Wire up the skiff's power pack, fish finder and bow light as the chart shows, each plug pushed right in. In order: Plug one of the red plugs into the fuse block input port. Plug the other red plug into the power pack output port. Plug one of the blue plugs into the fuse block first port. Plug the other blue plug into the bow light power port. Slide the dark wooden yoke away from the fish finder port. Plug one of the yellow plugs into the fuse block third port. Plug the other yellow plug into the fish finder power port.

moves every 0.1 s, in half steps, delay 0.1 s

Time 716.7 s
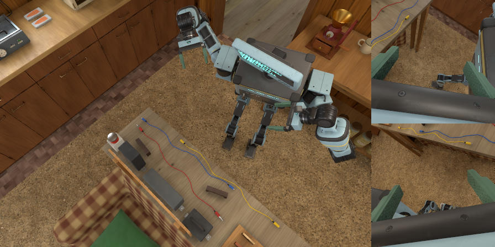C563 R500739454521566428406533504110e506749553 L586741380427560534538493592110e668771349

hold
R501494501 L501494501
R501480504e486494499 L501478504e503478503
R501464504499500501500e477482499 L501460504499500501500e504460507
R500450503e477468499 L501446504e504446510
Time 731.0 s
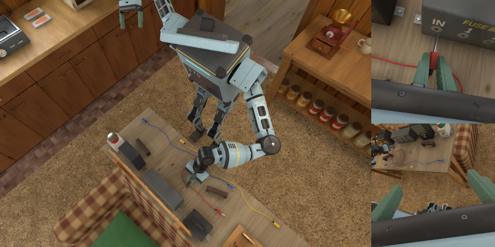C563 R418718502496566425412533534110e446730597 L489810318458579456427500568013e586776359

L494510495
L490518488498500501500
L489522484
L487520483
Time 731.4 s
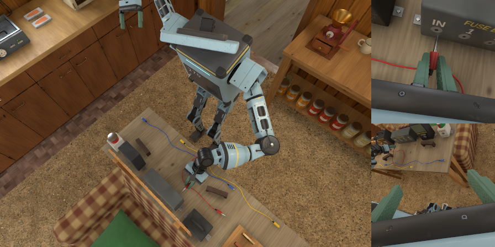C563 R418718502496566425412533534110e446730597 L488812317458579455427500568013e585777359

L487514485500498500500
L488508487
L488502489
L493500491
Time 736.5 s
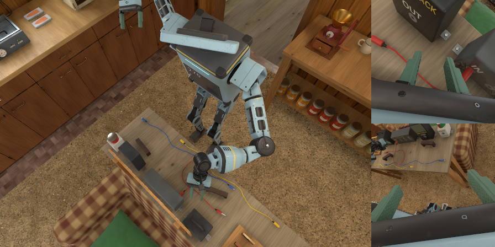C563 R418718502496566425412533533110e446730597 L500807301489579439402499518039e579776357

L536504475500462500500
L538504474500462500500
L539504476500460500500
L539504476500460500504
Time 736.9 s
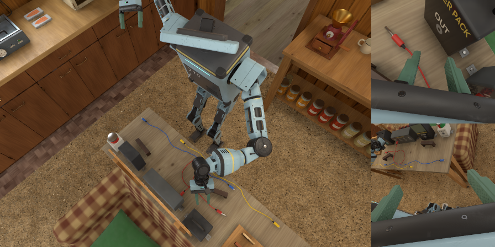C563 R418718502496566425412533534110e446730597 L509808295507579439401500489042e576777357

L537504477499462498500e484484494
L537504477499462498500e485470490
L537502477500462500500e485466490
L537504477500462500503e481476493
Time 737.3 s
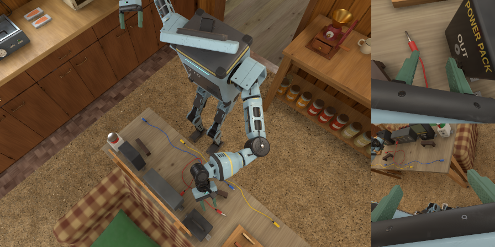C563 R418718502496566425412533534110e446730597 L517809290524579443408500460046e572773356

L538504479500464500500e479482493
L534506480500466500500e480484495
L525502485500474500500
L516500491500482500500
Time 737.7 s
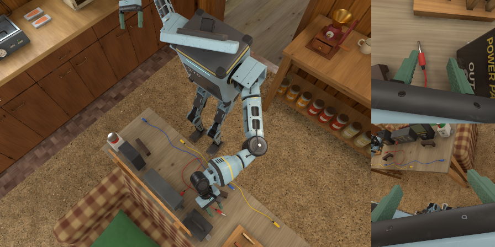C563 R418718502496566425412533534110e446730597 L525810286538579452422500438049e568769354

hold
hold
L500500500
hold
L500500500500500500497
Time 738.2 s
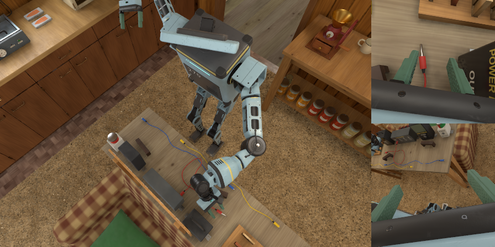C563 R418718502496566425412533533110e446730597 L526809285540579454425499434049e567768354

L502502501500494500500
L506504505500488500493e491492498
L509508508500480500500
L512512511500472500494e479488498
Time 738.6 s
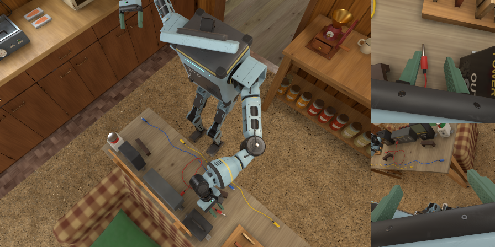C563 R418717502496566425412533533110e446730597 L527810286543579456429499429039e566768354

L512522513502470499500e477496500
L510528512500474500500
L507542509500484500500
L503544503500492500500
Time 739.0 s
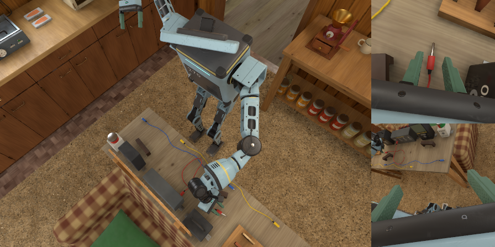C563 R418718502496566425412533533110e446730597 L529815289551579466445500417033e562768354

L502540501
L500532500
L500522500500500500500
L500512500
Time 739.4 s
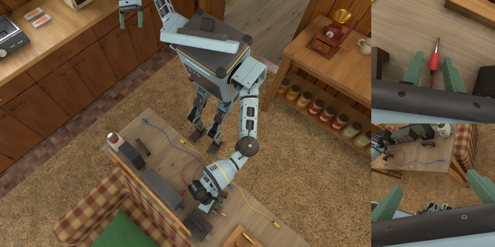C563 R418718502496566425412533533110e446730597 L529823289552579467447500415033e560771355

L500504500
hold
L500500500500500500467
hold
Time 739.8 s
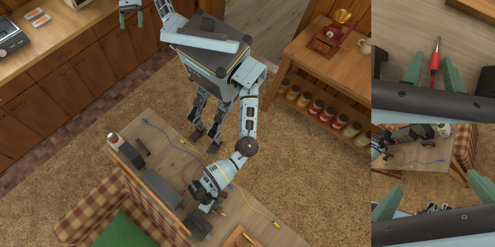C563 R418718502496566425412533533110e446730597 L529824289552579467447500415032e559772356

hold
hold
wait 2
L500492500
L500480500
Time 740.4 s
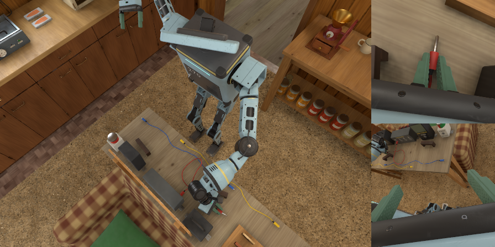C563 R418718502496566425412533533110e446730597 L529824289552579467447500415013e559772356

L500462500
L500450500500504500500
L498450499500512500500
L498460499500520500500
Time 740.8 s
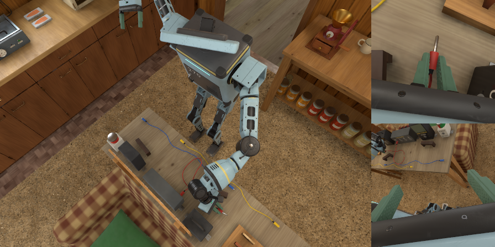C563 R418718502496566425412533533110e446730597 L529817289551579467446500416013e561769355

L498476499500528500500
L496490499500534500500
L494496500502538499500
L494498500502540499500
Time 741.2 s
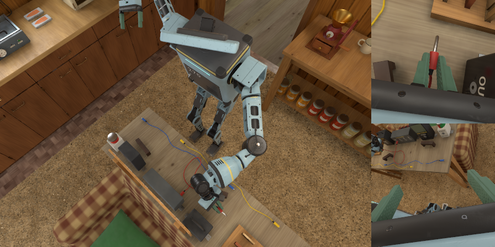C563 R418718502496566425412533533110e446730597 L529811288544579457430500428013e569767354

L494498500500540500500
L494496502500538500500
L492496502501538502500
L492496500501538502500
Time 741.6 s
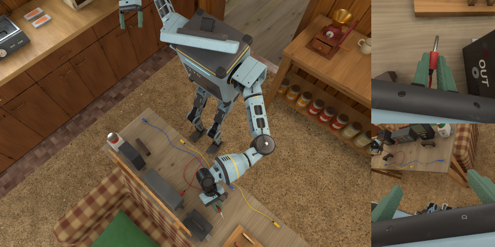C563 R418718502496566425412533533110e446730597 L527810289530579446412500452013e578766355

L492496500500538500500
L492496502500538500500
L492498502500540500500
L492496502501540502500
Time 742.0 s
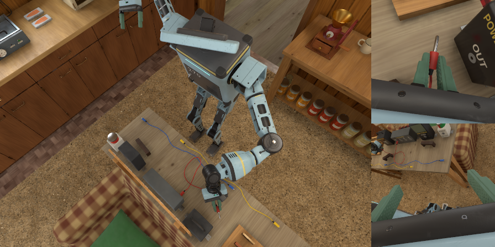C563 R418718502496566425412533533110e446730597 L525810289513579440402500478013e586765356

L493496504501538502500
L493496504500538500500
L493498504500540500500
L493496504500540500500
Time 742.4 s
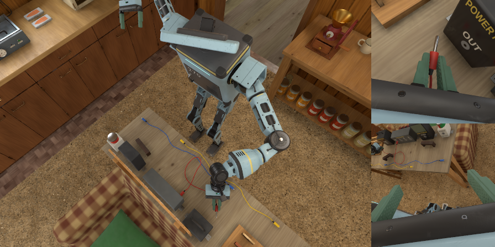C563 R418718502496566425412533533110e446730597 L524809290495579439400500508013e594763358

L493496506500538500500
L493496506502538499500
L491498507502538501500
L493496506501538502500
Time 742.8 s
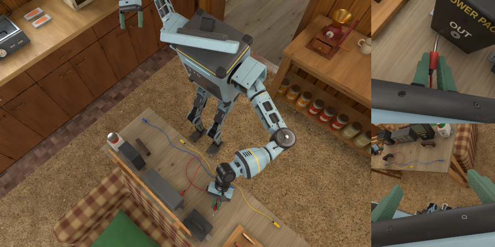C563 R418718502496566425412533533110e446730597 L522808291478579443407501536013e600761360

L493498506500538500500
L493498504500536500500e514488504
L490504501500530500500
L488508495500522500500
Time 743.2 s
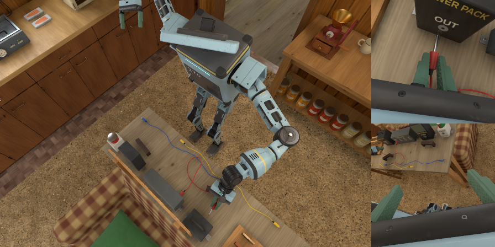C563 R418718502496566425412533533110e446730597 L520808292463579451420500560013e604760362

L490510493
L492508494500504500500
L495506497
hold
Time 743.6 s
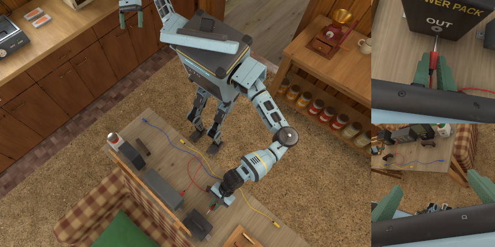C563 R418718502496566425412533534110e446730597 L518809291458579455427500568013e602760361

hold
hold
L499504496
L496508493
L491516490
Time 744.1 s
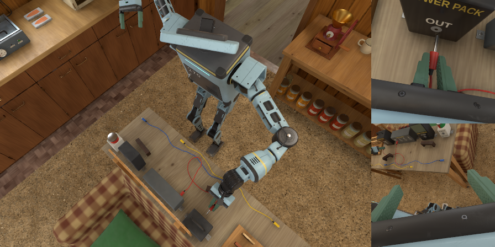C563 R418718502496566425412533534110e446730597 L518810290458579455427500568013e602760361

L488522487
L487520483
L487514485
L488508487
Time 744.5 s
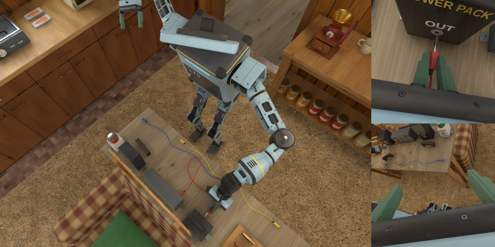C563 R418718502496566425412533534110e446730597 L516814287458579455427500568013e598762359

L491502490
L493498491
L494500493
hold
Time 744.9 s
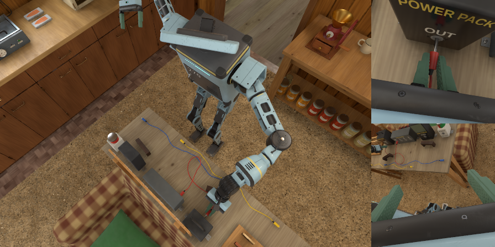C563 R418718502496566425412533533110e446730597 L514815285458579455427500568013e595763358

hold
hold
L497500497
L493500491
L488500487
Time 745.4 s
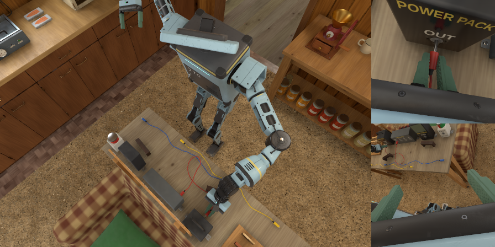C563 R418718502496566425412533533110e446730597 L513815285458579455427500568013e594764358

L482500482
L479500479
L479500479
L479500477
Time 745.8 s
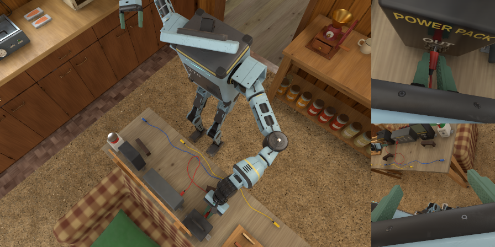C563 R419717502496566425412533533110e446730597 L512815283459580456427500568013e591764357

L482500480
L487500485
hold
L493500491
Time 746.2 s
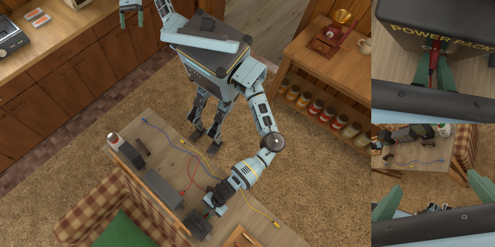C563 R419717502496566425412533533110e446730597 L510815281459580456427500568013e588765356

L497500497
hold
L497500497499500502500
hold
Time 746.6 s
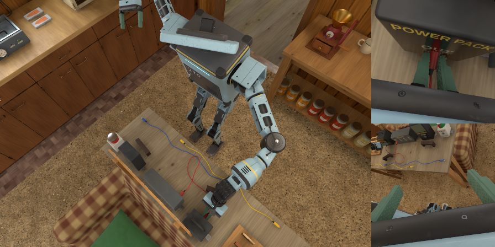C563 R418718502496566425412533534110e446730597 L510815281459580456427500568013e589765356

hold
L498500499
L500500500
L501500502
hold
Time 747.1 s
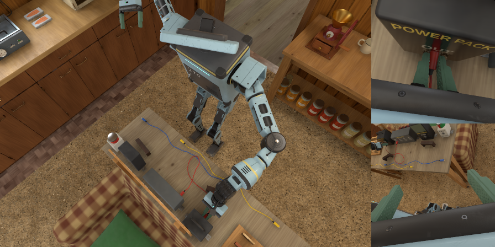C563 R418718502496566425412533534110e446730597 L510815281458579456427500568013e589765357

hold
hold
L500500500500500500518
hold
hold
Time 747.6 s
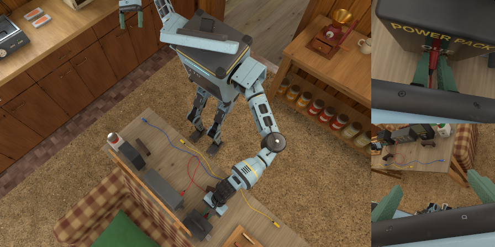C563 R418718502496566425412533534110e446730597 L510815281458579455427500568022e589765357

hold
L500498500
L503490503
L509482508
L514470513500498500500
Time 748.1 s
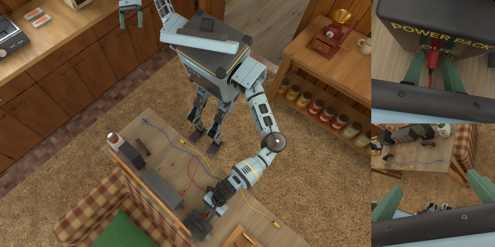C563 R418718502496566425412533534110e446730597 L510814281458579455427500568031e590764357

L518460520500496500500
L523462522500488500500
L526474526500480500504
L529488527500472500500
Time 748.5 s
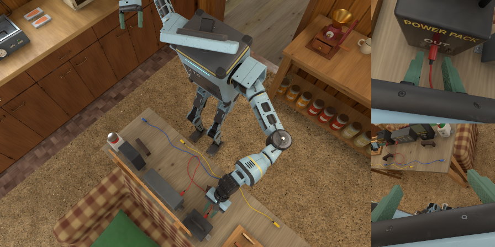C563 R418718502496566425412533533110e446730597 L514807285460579453424500565031e596761358

L531498527502464499500
L531504529502462499500
L531504529502462499503
L529504529502460499500
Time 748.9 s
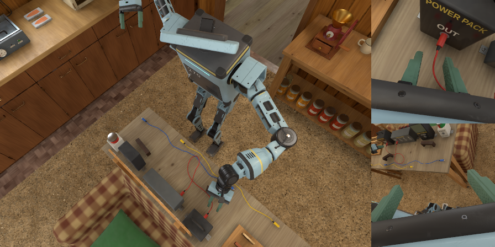C563 R418718502496566425412533533110e446730597 L520805291473579446411500545035e601760360

L531504529500460500500
L531504529500462500500e505494503
L532506530502462499504
L530504531502460499500
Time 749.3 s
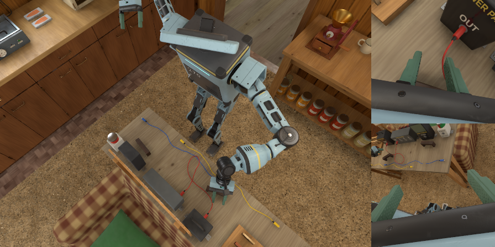C563 R418718502496566425412533533110e446730597 L527807298489580441401499517038e603760361

L530508533502460499500
L530504531502462499500
L532504532502462499504
L532504532502460499500
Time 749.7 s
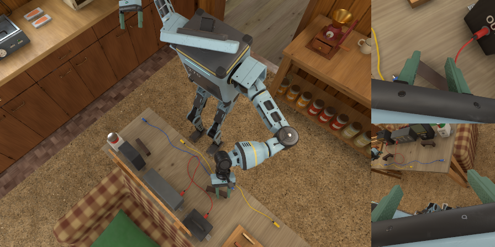C563 R418718502496566425412533533110e446730597 L534807305506580441401499488042e603760361

L530504533502460499500
L530504533502462499500
L530504533500462500503
L528504532500464500500
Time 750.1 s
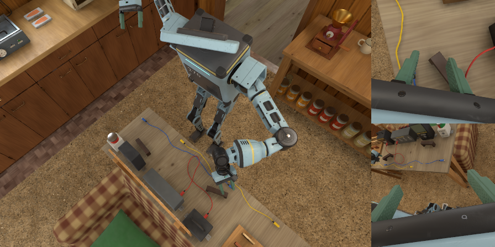C563 R418718502496566425412533533110e446730597 L540808312523581446408499460046e602761361

L525504528501468498500
L519504522501476498500
L512502513502484499500
L506500507
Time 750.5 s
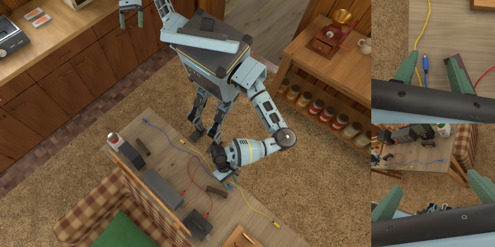C563 R418718502496566425412533533110e446730597 L545809318535581453420500440049e601762360

L502500501500498500500
hold
hold
L498514501500500500491
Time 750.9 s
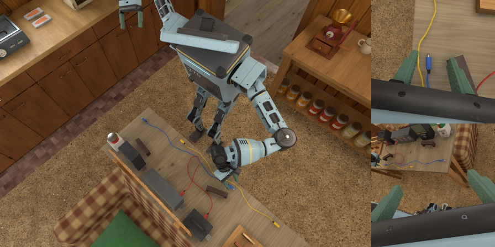C563 R418718502496566425412533533110e446730597 L546809319537581454422500437049e601762361

L498530501500500500475e498502499
L499548502
L501556502500500500486
L501552502
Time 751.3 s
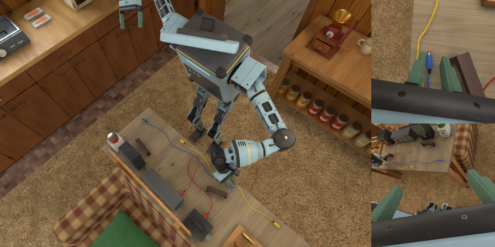C563 R418718502496566425412533533110e446730597 L546817319537581455422500437021e600763360

L500538500
L499526502
L501516502
L500508500
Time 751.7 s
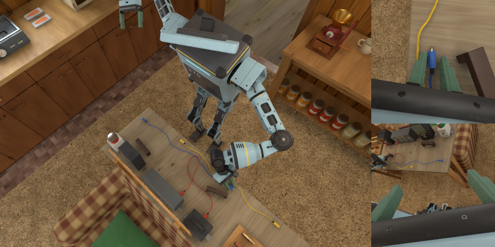C563 R418718502496566425412533533110e446730597 L546824319537581455422500437021e599766361

hold
L500502500500502500479
hold
L502502499502500499500
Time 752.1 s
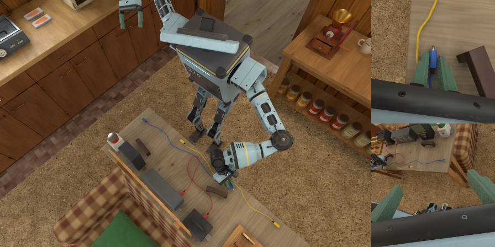C563 R418718502496566425412533534110e446730597 L546825319536581454422499438012e599766361

hold
hold
hold
L500494500
L500486500
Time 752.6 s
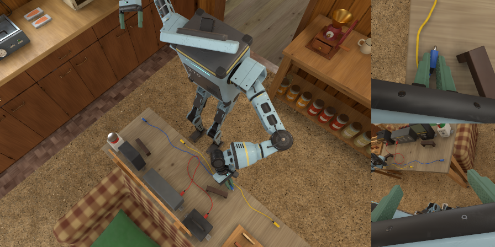C563 R418718502496566425412533533110e446730597 L546825319536581454422500438011e599766361

L498466501
L496452499500504500500
L485442498500510500500
L473444499500516500500
